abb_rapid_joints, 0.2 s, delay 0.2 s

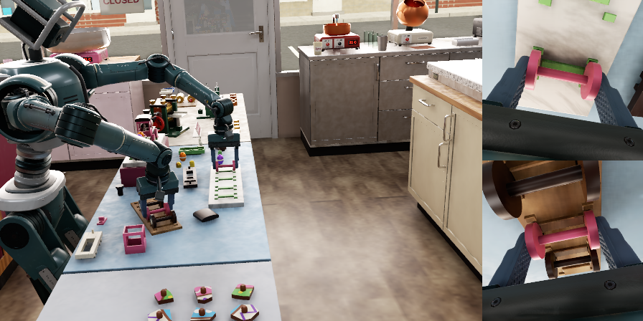R joints 96 52 -125 113 -77 49 117, 361 -168 875, -14 35 -93, -92 -38 0, 67. L joints 93 23 -120 66 -74 66 -51, 565 176 882, -1 1 -100, -100 0 1, 67. Torso joints 432. Base. Camera 591 -1632 1508, 2 95 -32, 100 -3 -5
T_ROB_R: MoveAbsJ [95.8,51.9,-124.7,113.4,-77.0,48.6,117.2], vmax, fine, tool0;
T_ROB_R: g_MoveTo 67.5;
T_ROB_L: MoveAbsJ [93.1,22.7,-120.4,66.1,-74.3,65.6,-51.2], vmax, fine, tool0;
T_ROB_L: g_MoveTo 67.0;
Set_torso [431.8];
Set_base [0.0,0.0,0.0];

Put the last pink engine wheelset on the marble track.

T_ROB_R: g_MoveTo 63.6;
T_ROB_L: MoveAbsJ [93.1,22.7,-120.4,66.1,-74.3,65.6,-51.3], vmax, fine, tool0;
T_ROB_L: g_MoveTo 78.0;
Set_base [-0.2,0.0,0.0];
